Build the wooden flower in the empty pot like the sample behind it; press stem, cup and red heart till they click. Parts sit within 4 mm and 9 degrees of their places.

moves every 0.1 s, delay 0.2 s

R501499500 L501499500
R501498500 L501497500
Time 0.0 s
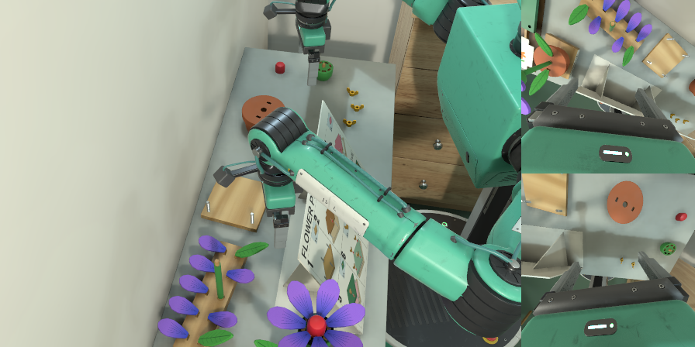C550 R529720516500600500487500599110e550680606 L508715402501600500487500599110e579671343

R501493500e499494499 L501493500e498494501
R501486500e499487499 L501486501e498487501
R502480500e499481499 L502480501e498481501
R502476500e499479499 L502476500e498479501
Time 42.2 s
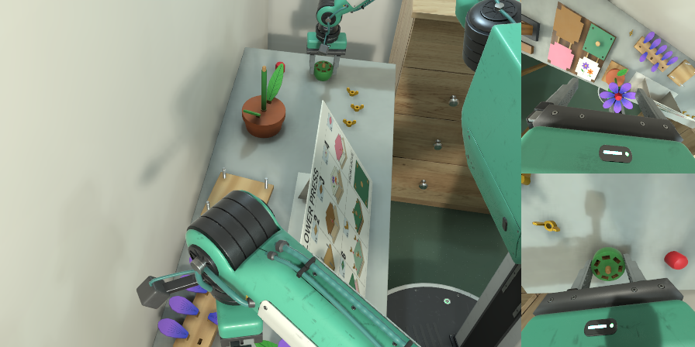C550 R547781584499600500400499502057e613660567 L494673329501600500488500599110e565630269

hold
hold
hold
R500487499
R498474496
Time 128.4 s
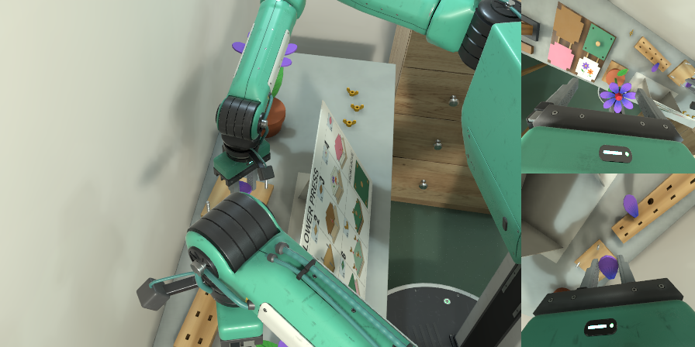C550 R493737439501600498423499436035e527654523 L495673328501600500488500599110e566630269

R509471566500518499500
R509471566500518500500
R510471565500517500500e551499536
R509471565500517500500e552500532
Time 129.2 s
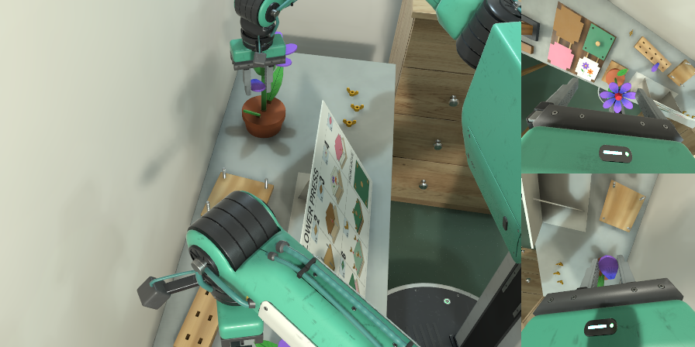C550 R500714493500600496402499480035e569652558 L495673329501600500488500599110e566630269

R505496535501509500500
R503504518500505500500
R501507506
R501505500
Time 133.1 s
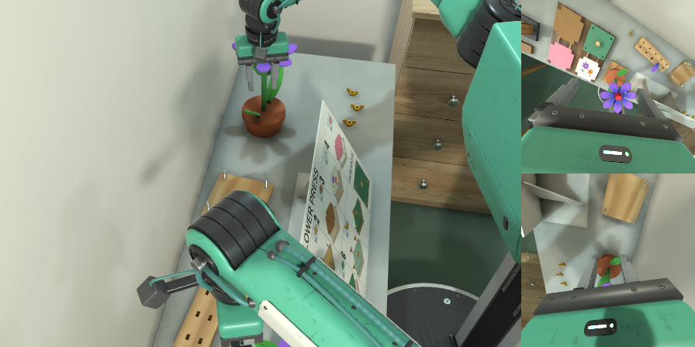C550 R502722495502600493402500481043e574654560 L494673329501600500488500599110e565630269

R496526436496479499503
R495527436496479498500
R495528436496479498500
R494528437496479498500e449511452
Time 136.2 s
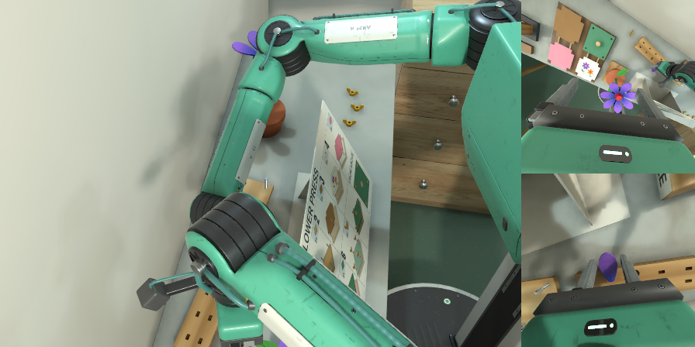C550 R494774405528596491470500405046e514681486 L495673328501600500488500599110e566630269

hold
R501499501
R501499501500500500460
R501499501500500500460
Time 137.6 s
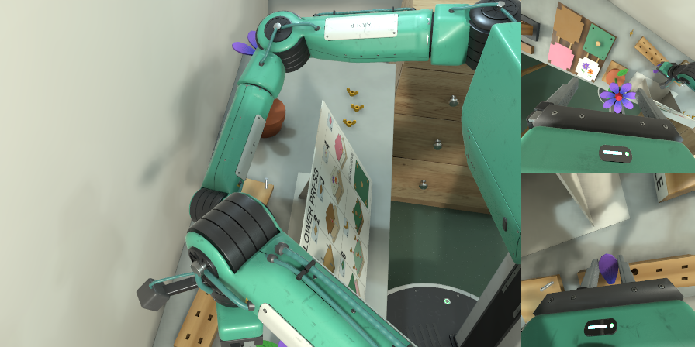C550 R494769405527596491469500405035e514679488 L495673328501600500488500599110e566630269

R498458546499524499500e515473554
R497460554499528499500e522472560
R496461558499531499500
R496463558499532499500
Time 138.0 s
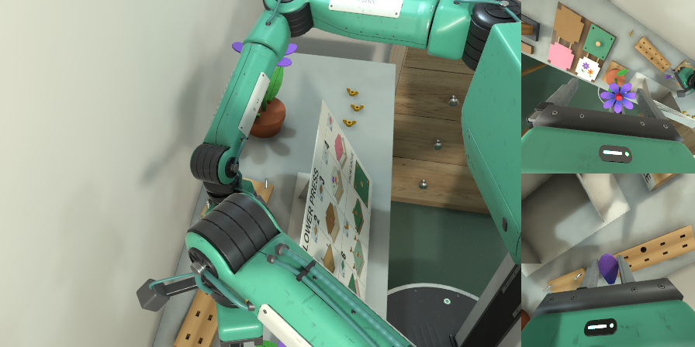C550 R493753419524596483445499417035e518668504 L494673328501600500488500599110e566630269

R495463558499531499500
R494463558499531499500
R494463558500531499500
R494464559500531500500
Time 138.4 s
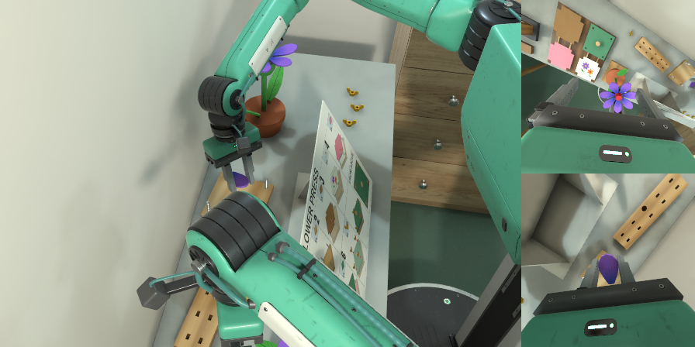C550 R491737443515595472414499450035e532659530 L495673329501600500488500599110e566630269

R495465560499532500500e546489537
R496466561499532500500
R497467561500532500500
R499470562500533500500
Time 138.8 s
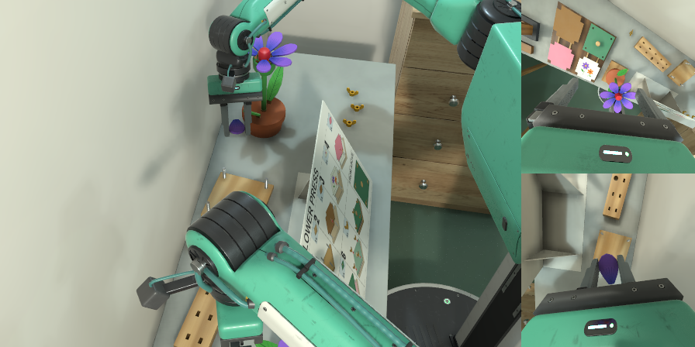C550 R488722469501594467400499494035e552654548 L494673329501600500488500599110e566630269

R501472564500534500500
R503476566500535500500
R505482565500535500500
R507488561500533501500
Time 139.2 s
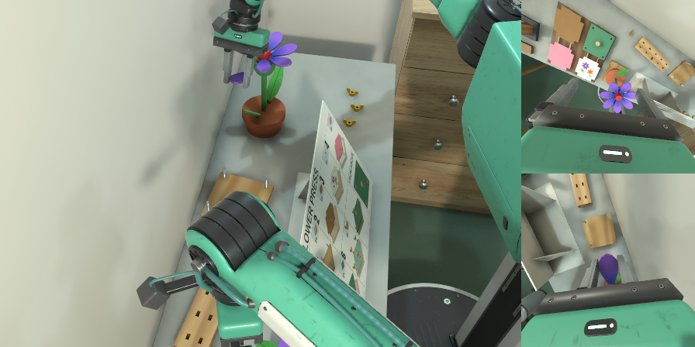C550 R487710495486594470409499541035e573654560 L495673329501600500488500599110e566629269

R507497548500526501500
R506504533500518500500
R503508516500509500500
R501508505
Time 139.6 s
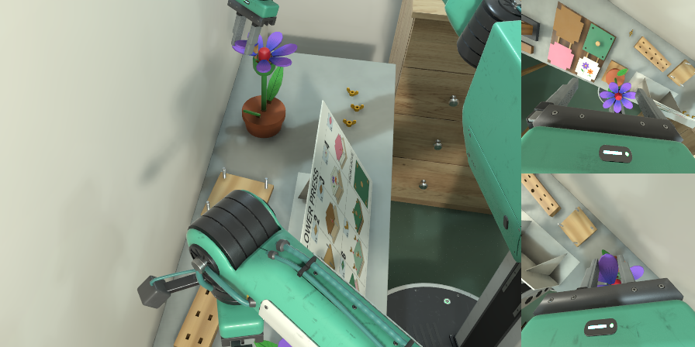C550 R490707519474594478434499575035e590658565 L495673329501600500488500599110e565629269

R501505499501500500500
hold
hold
R502499499
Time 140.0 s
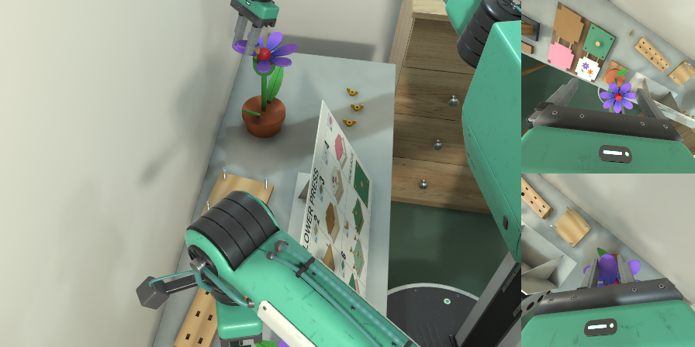C550 R490710521473594480438499578035e593659566 L494673329501600500488500599110e565630269

hold
hold
R501499498
hold
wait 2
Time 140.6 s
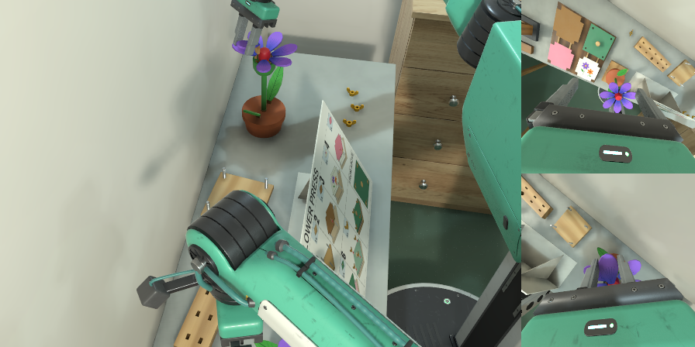C550 R490710521473594480438499578035e593659566 L494673329501600500488500599110e565629269

R501500500500500499500
R501503502501500499500
R501513502501500499500
R501521501
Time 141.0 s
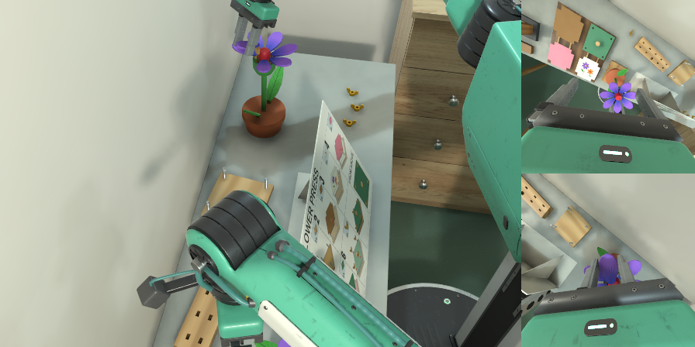C550 R490711521473594480438499578035e593659566 L495673329501600500488500599110e565629269

R501520500
R502515499
R502512499
R501511499
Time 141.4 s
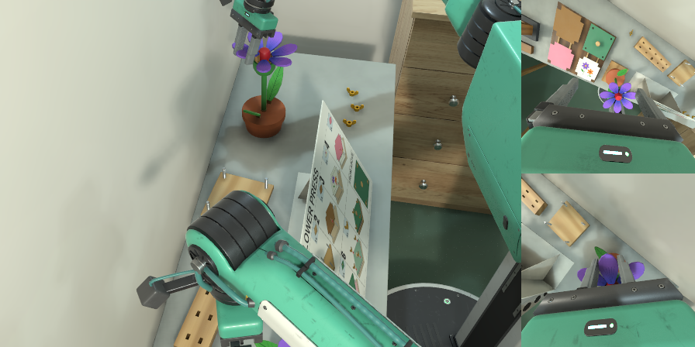C550 R490719522474595481438499578035e592659566 L494673329501600500488500599110e565629269

R501507499
hold
hold
R502499499500500500510
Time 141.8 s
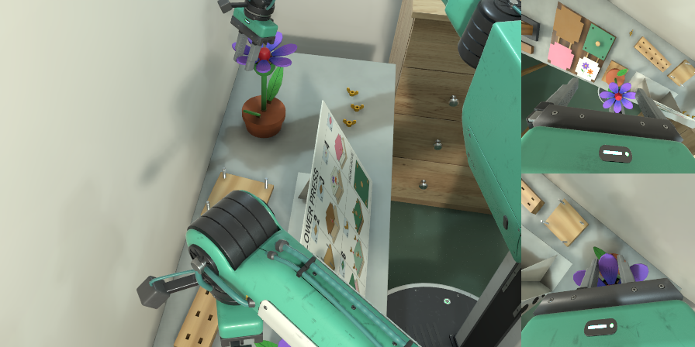C550 R490723522474595481438499578035e591659565 L494673329501600500488500599110e565629269

R501499499500500500508
hold
hold
R502497499
R502489499
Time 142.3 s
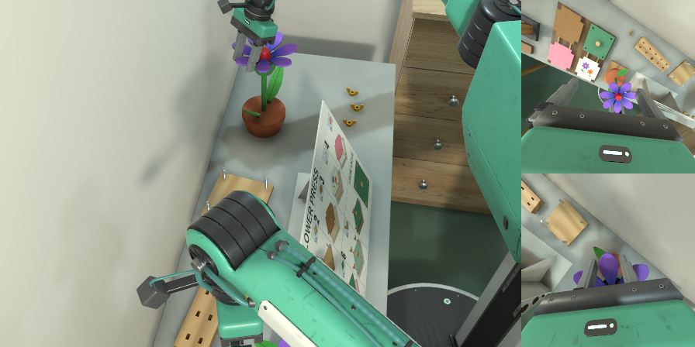C550 R490723522474595481438499578043e591659565 L494673329501600500488500599110e565629269

R503481500
R512478504501500499500
R525480509501500498500
R542484516502500497500e536511504
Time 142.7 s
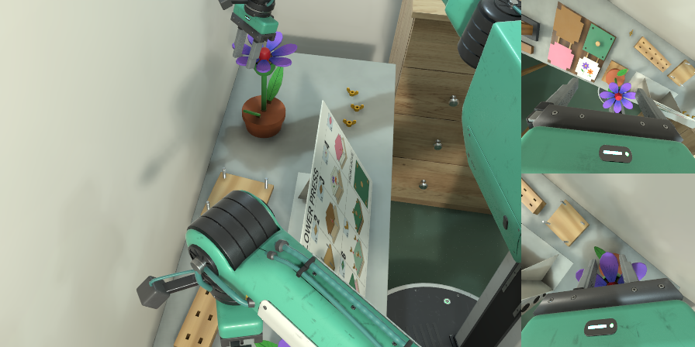C550 R490720522474595481438499578043e592659566 L494673329501600500488500599110e565629269

R556487522503500496500e549517503
R564488525503500496500e555520500
R565487525503499496500e555518496
R564488525503499495500e553518493
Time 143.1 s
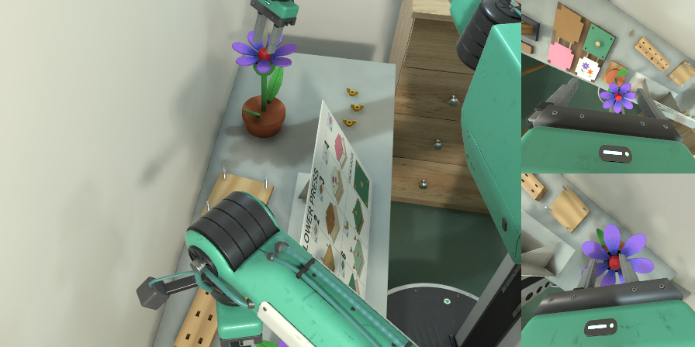C550 R506713529478596484438499578043e607663567 L494673329501600500488500599110e566630269

R561488524503500495500
R551490520503500495500
R539492515502500496500
R525495509502500497500e517505495
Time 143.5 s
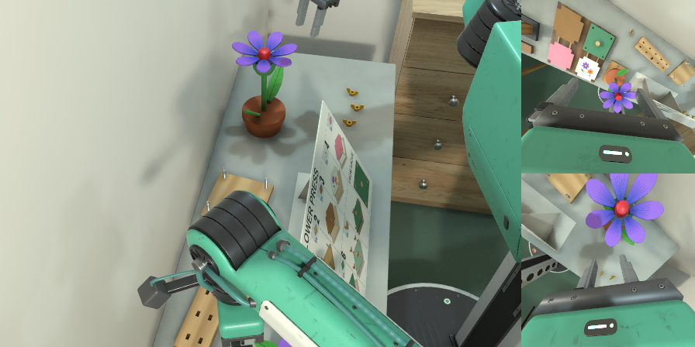C550 R532708539483598488438499578043e631671564 L495673329501600500488500599110e565630269

R515496505
R506497502
hold
hold
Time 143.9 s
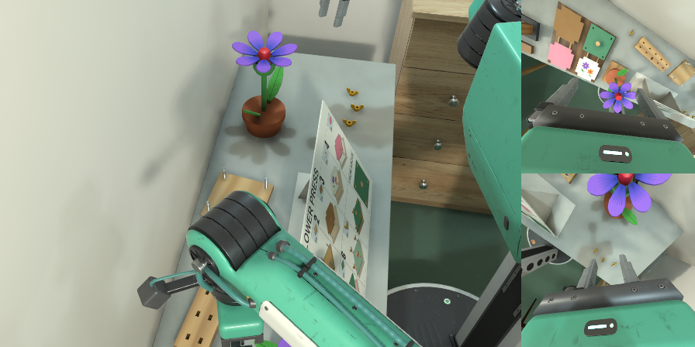C550 R543705544487599490438499578043e640673562 L495673329501600500488500599110e565630269

hold
hold
hold
hold
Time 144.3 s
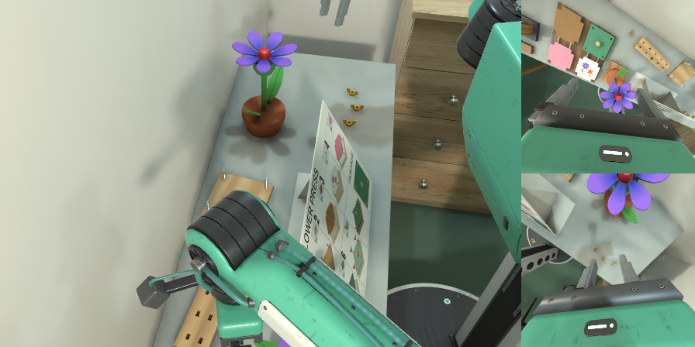C550 R543705545487599490438500578043e641673561 L494673329501600500488500599110e565630269

hold
hold
hold
hold
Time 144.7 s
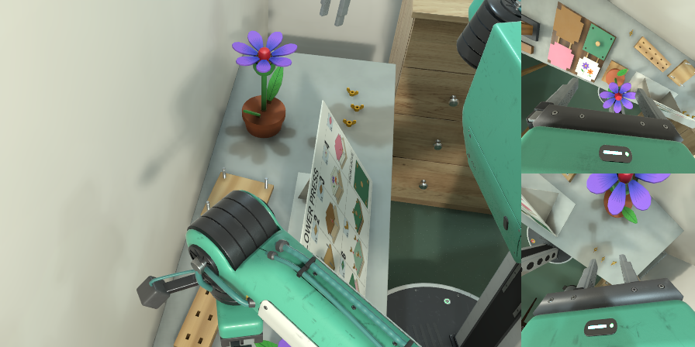C550 R543705545487599490438500578043e641673562 L494673329501600500488500599110e565630269

done
